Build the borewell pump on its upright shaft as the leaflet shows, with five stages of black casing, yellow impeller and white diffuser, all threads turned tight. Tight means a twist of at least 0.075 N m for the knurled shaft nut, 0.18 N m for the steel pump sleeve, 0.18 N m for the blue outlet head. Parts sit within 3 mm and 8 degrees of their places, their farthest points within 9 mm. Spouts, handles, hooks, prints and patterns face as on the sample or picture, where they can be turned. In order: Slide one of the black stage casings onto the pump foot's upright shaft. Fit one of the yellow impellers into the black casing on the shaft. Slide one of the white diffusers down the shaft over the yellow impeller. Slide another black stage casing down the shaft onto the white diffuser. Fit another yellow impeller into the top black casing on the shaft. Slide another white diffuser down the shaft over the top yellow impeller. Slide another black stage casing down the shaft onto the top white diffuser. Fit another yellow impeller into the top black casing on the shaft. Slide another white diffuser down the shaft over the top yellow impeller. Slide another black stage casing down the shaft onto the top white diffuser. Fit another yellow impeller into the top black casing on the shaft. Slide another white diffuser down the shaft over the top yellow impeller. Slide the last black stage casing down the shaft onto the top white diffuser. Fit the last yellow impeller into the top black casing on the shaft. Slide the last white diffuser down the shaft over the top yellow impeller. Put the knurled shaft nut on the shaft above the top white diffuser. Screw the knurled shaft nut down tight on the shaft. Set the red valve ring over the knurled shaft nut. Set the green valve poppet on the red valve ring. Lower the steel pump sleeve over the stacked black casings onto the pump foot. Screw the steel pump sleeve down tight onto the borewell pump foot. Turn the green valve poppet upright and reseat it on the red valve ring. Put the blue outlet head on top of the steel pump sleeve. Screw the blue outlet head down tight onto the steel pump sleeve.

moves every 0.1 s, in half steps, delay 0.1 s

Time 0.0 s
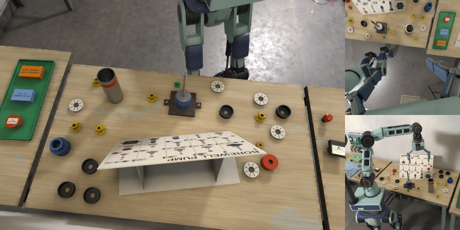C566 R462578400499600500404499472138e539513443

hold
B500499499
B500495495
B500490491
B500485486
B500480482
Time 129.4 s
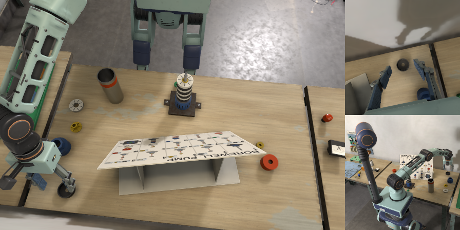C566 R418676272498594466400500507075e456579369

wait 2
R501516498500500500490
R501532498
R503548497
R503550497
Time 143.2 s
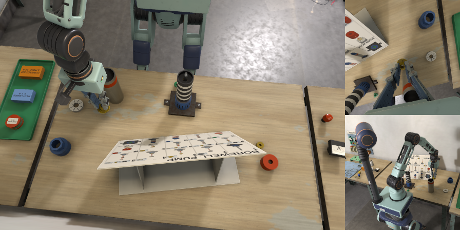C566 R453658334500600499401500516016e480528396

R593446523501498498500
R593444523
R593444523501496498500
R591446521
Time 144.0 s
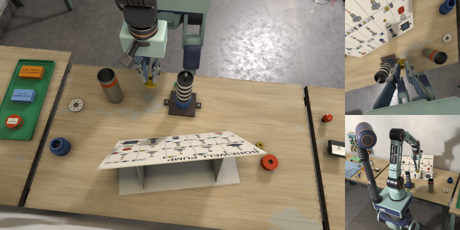C566 R493634344499600499401500513016e497514418

R600480523501498498500
R581498521
R561510514501498498500
R530510507
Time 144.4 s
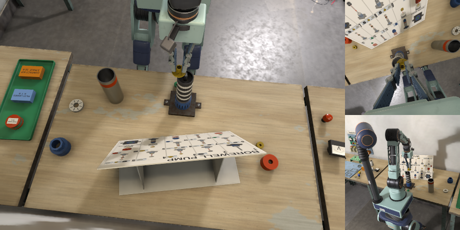C566 R512631349499600500401499511016e501513422

hold
R500500500
hold
hold
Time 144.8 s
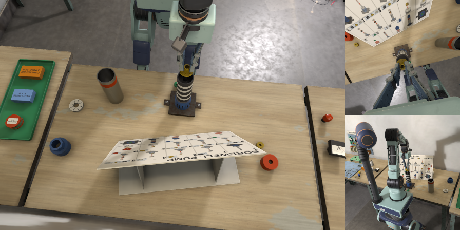C566 R515632349500600500401500511016e501513421

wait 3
R500502497
R498508496
R498516499
R500524500
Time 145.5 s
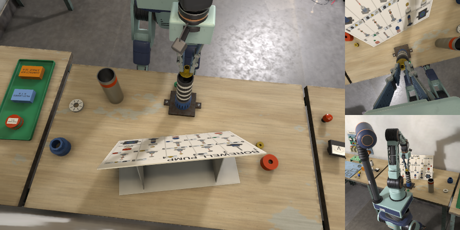C566 R515633349500600500401500511016e501514420

R500530500
R500534500
R500534500
R500530500
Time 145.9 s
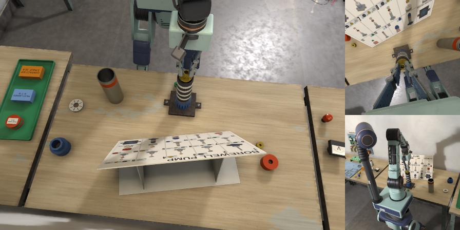C566 R515640349500600500401500511016e501515416

R500516500
hold
hold
R500500500500500500516
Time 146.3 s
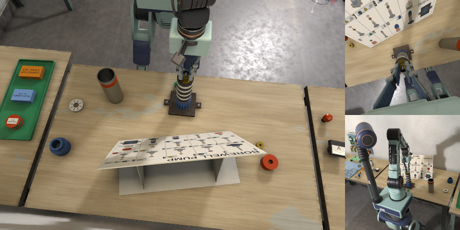C566 R515643349500600500401500511016e502516415

hold
hold
hold
hold
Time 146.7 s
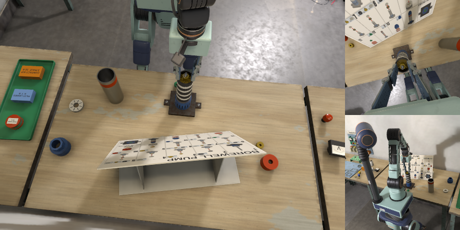C566 R515643349500600500401500511032e502516414

hold
R493492481
R485486456500498500540
R476496426500498500540
R470512405500498500540
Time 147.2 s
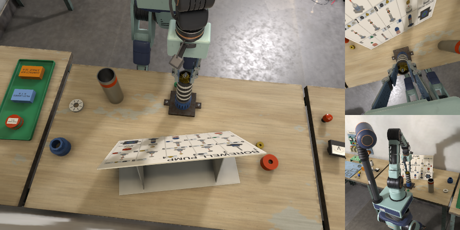C566 R513641343500600500401500510036e501518409

R462524396500498500534
R455530403
R437534419497498500500
R419536438
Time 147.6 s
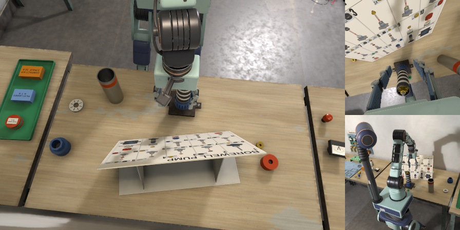C566 R504646321500600501400500509075e497528392

R405536471497498500500
R399538500
R398534522499498502500
R397532537499498502500
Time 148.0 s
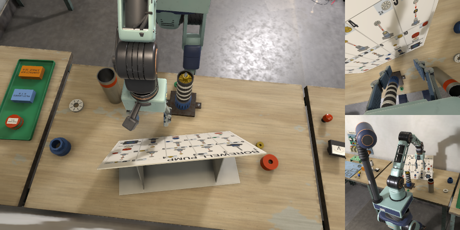C566 R483655317500600501400500507075e488533387

R399530544
R399530546499498502500
R401532545500496500500
R401532545
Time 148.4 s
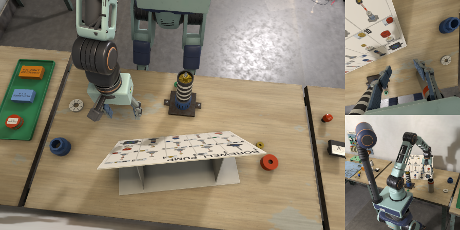C566 R462661326500600500400500506075e477533390

R401530545
R401530545499498502500
R401532545
R401532545502498501500
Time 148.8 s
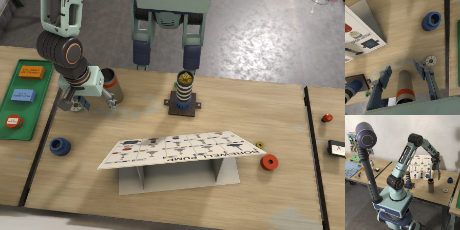C566 R440668335500600499400500504075e465536392

R402530543
R406530541500498500500
R421524536
R443516525
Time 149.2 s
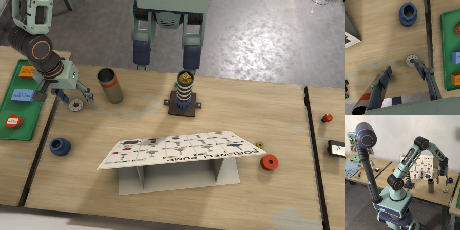C566 R419675344501600500400501502075e453542394

R471508513
R492504504
hold
hold
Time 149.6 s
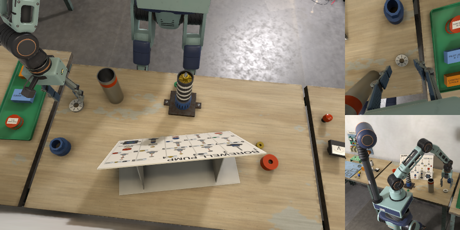C566 R413676347501600500400501502075e451543395

hold
hold
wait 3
R500516500500494500491
R501536498500488500500
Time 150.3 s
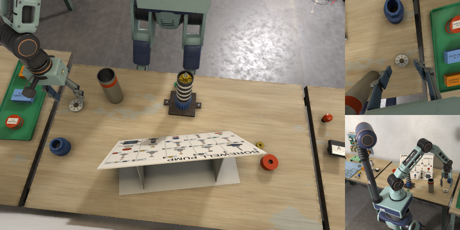C566 R413677347500600500400500502075e451544395

R503550497500488500500
R503552497500488500500
R501542498500488500500
R500528500499488502500
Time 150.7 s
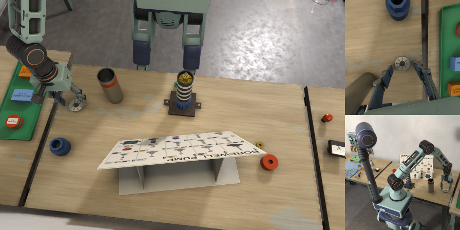C566 R414687347501600500400501492066e447550391

R500512500
hold
R500500500
R500500500500500500478
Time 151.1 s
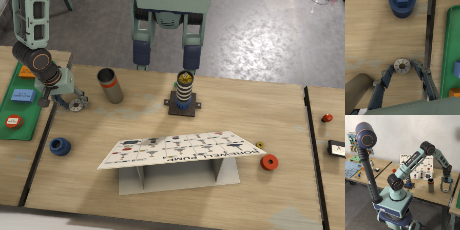C566 R414690346500600500401500488066e447551391

hold
hold
hold
hold
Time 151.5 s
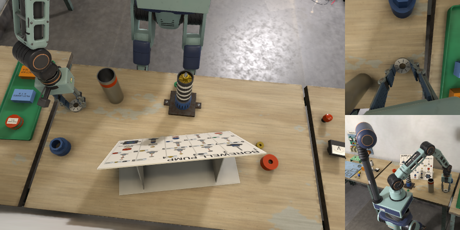C566 R414690346500600500401500488047e447551391

hold
R500500500500500500496
hold
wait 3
R500474500
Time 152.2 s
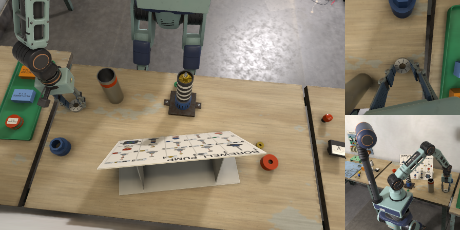C566 R414690346500600500401500488047e447551391

R500446500
R500416500500502500500
R503398500
R503388500501504498500e527444543
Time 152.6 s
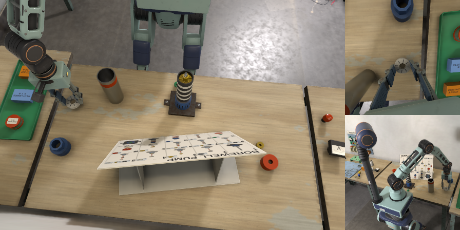C566 R414676346499600499401499489047e452541397

R502384501
R504386501501504498500
R516390500
R537398499500502500500
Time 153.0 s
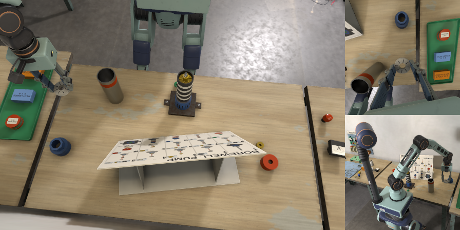C566 R415651347500600500400500492047e459530406

R561412501500502500500
R584436502501504498500
R600460502
R609480500501502498500
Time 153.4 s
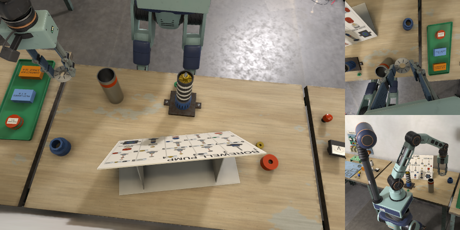C566 R429634347500600500400500494047e472521413

R611492501
R612500502501504498500
R612500502
R614500504
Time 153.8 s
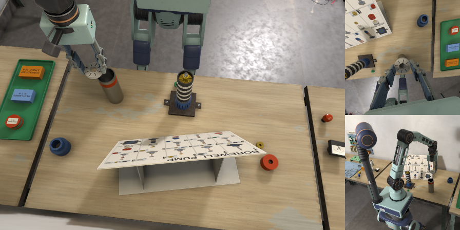C566 R454633347500600500400500496047e483516418

R612500502500502500500
R614500501500504500500
R612500502
R612500502500502497500
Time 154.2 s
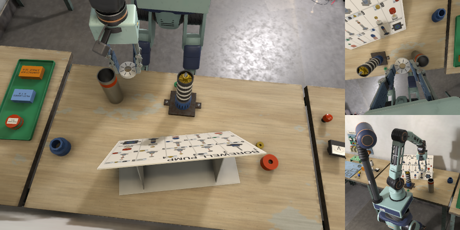C566 R479633348499600500400499498047e491514421

R611502504500504497500
R612504502
R608508501501502498500
R590510502501502498500
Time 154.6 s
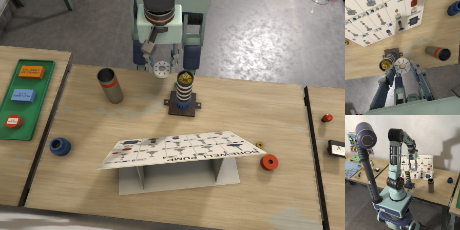C566 R503633349499600500400499500047e496514421

R566508502
R536504501
hold
hold
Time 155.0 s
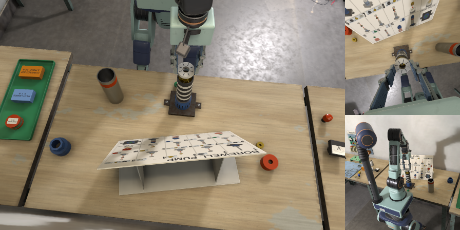C566 R515635349500600500400500501047e498514419

hold
hold
hold
hold
R500518500
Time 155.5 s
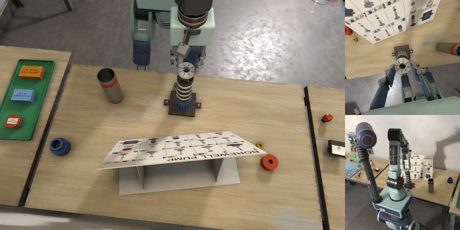C566 R515635349500600500400500500047e497514419

R500534500500498500500
R500534500500484500500
R500524500500470500500
R500514500497462500500
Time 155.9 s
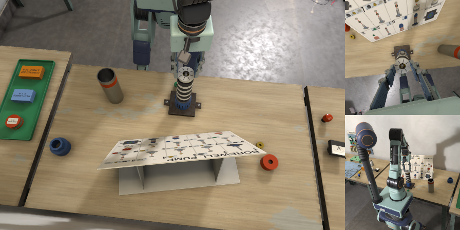C566 R515641349500600500401500489047e497516415

R500510500500464500500
R500506500500478500500
hold
hold
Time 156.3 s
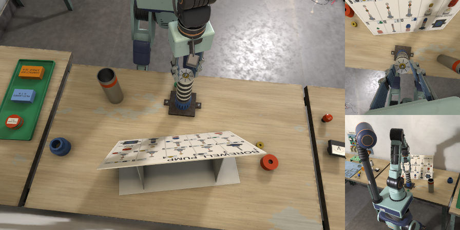C566 R515642349500600500404500472047e496516414

R500500500500500500516
hold
hold
hold
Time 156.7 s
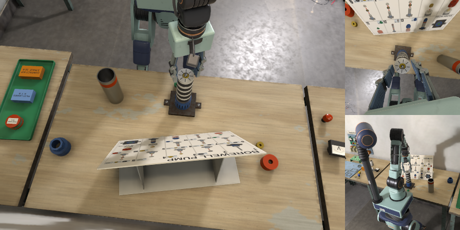C566 R515642349500600500404500472063e496516414

hold
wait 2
R500476500
R500452500
R504430498
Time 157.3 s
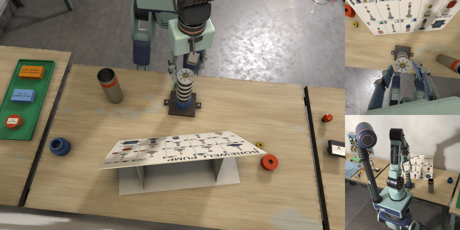C566 R515637349500600500404500472063e497515418

R514428493500500500487
R532456483
R553492471
R566530461
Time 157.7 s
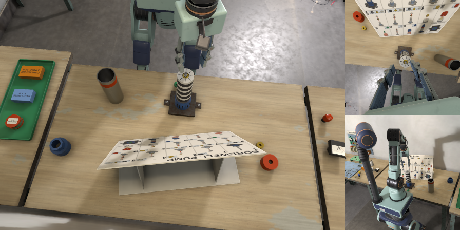C566 R521628346500600500404500472050e498514419

R574552458500498500500
R574562458500492500500e511538415
R573564459500488500500
R571566458498482499500
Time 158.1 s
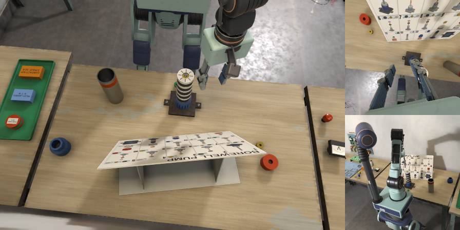C566 R537640337499600501406500467050e501522400

R572564461498476499500
R572564461498474499500
R571564458498472499500
R573562456498472499500
